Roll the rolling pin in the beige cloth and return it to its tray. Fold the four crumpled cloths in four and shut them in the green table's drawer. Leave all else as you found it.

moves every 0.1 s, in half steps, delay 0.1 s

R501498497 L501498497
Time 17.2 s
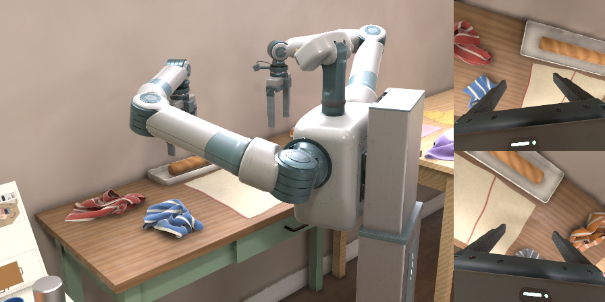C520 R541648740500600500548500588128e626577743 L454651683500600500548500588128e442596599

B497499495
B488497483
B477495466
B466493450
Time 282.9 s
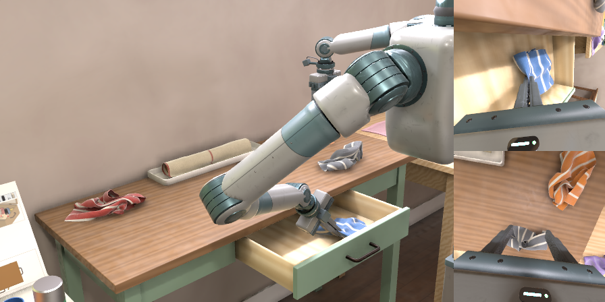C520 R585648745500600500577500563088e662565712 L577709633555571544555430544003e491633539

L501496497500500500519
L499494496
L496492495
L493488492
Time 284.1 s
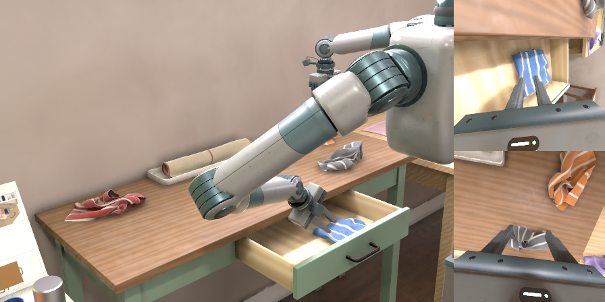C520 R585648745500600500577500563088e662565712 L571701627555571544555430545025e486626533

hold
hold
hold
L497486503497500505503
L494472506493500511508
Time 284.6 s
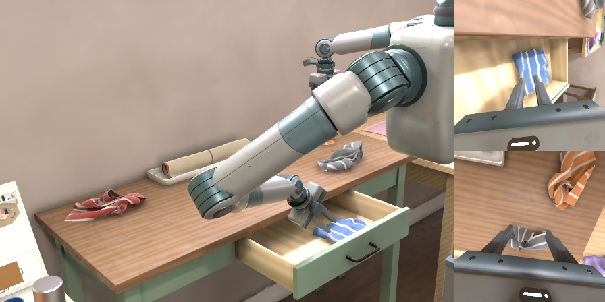C520 R585648745500600500577500563088e662565712 L570700627555571544555430545025e485625533

L487450513487500519500e486474547
L484436516481500525505
L479424520476500529500
L477420520475500531505
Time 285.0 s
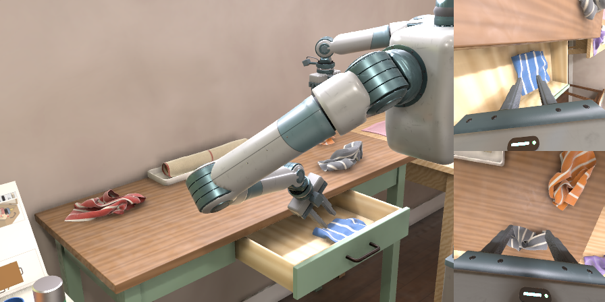C520 R585648745500600500577500563088e662565712 L569694629549578540561437548038e484623538

L477418520475500531500
L477418518475500533505
L477418518473500534500
L478420518475500531500e506422622
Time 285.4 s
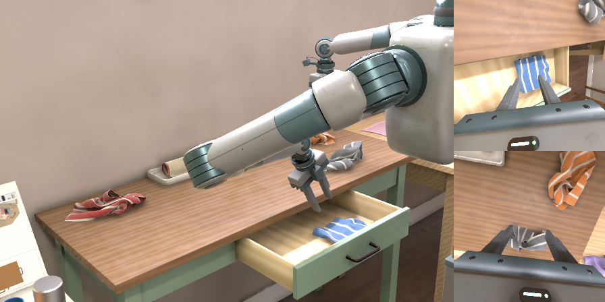C520 R585648745500600500577500563088e662565712 L565682632534590528570456556048e482614554

L480430515477500526500
L485444511482500521500
L489464506488500514500
L494480502494500508503
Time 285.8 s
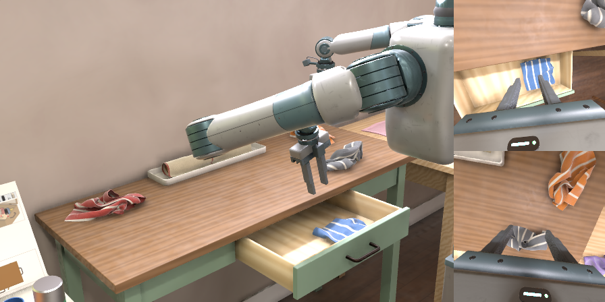C520 R585648745500600500577500563088e662565712 L562670635520597516575475561048e482603571

hold
hold
hold
hold
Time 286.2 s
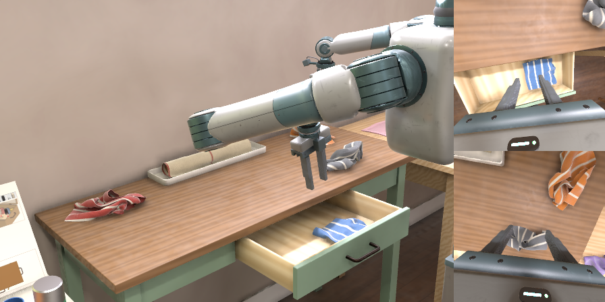C520 R585648745500600500577500563088e663565712 L561668636516598513576479562051e483601575

hold
hold
hold
L499500496
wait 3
R502502493500502500497 L484492495500504500500
R504510488500504500491 L464486493499508503500
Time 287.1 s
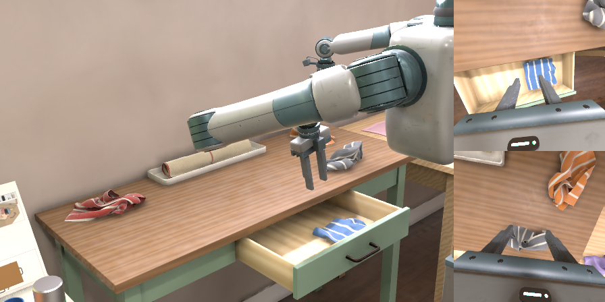C520 R585648745500600500577500563088e663565712 L561668636516598513576479562051e483601574

R509520482500506500500 L436476490497516505500
R513528477500508500493 L415470486496522508500
R515534474500508500500 L400466484497524509500
R517534474500508500493 L396464484497526509500
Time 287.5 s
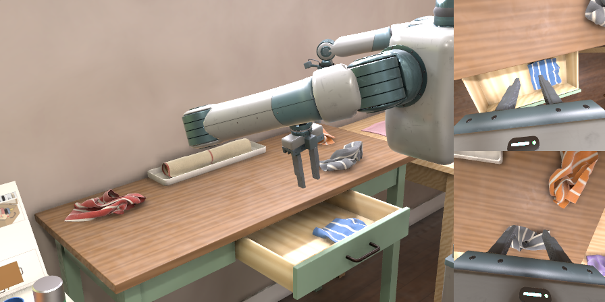C520 R586651743500600500579500561072e664566712 L553666635515598511581481556051e480596570

R517536474500508500500 L392462485497526509500
R517536474500510500492 L392462485495526510500
R517536474500510500500 L392462485496526512500
R516536472500510500493 L394464484496526512500e476448459
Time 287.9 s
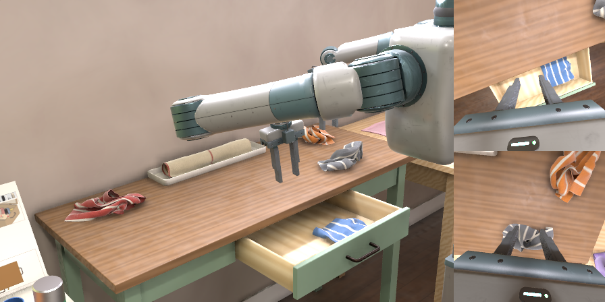C520 R589657740500600500582500557057e667569712 L535660632511599507589487544051e474588562

R516536472500508500500 L394464484496526512500
R517536474500508500493e504514499 L392464485495526510500
R517534474500508500500 L392462485495526510500
R517534474500508500497 L394464486495526510500
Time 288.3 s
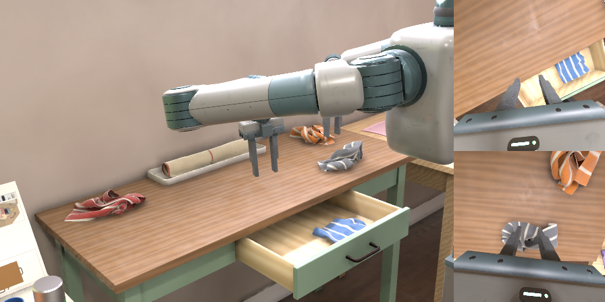C520 R591663735500600500585500553043e670572712 L518654630506600503595493531051e470580555

R515532476500508500500 L410468488497522509500
R513524481500506500500 L429474490496518508500
R507512489 L456484493
L480490496499506503500
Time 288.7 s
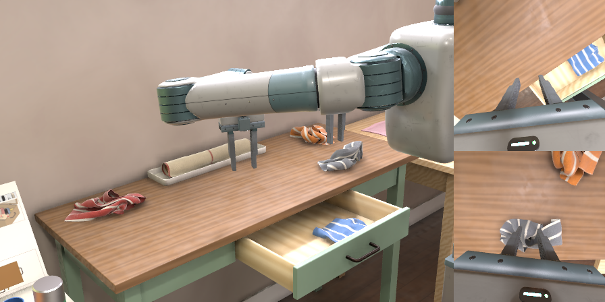C520 R593669732500600500587500549040e672574711 L503649628502600501598498518051e468574550

hold
L499498498
hold
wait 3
R502500499
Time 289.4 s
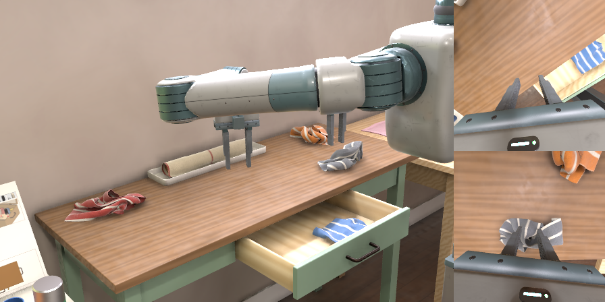C520 R594670732500600500587500549040e672574711 L500648628501600500599499516051e468573549

hold
hold
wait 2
R501504497
R501514497
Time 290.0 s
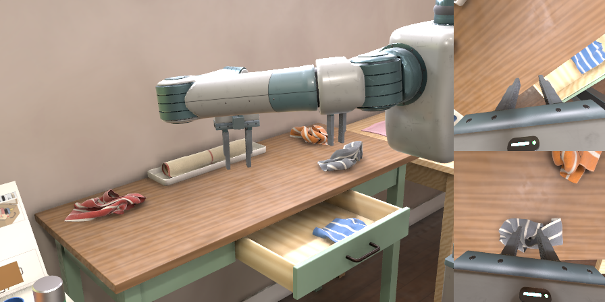C520 R594670732500600500587500549040e672574711 L500648628501600500599499516051e468573549

R501526497 L501498497
R499536498
R499542496
R499544496
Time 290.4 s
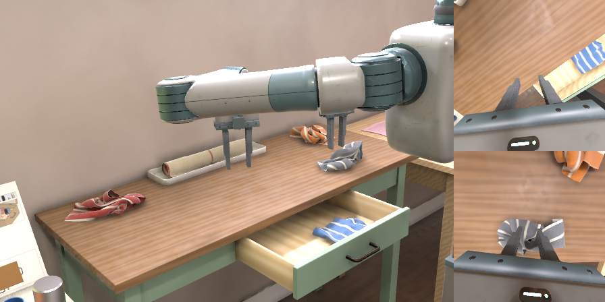C520 R594674732500600500587500549040e672576711 L500648628501600500599499516051e468573549

R499544496502502499500
R499542498e479520499
R499538498
R499530498
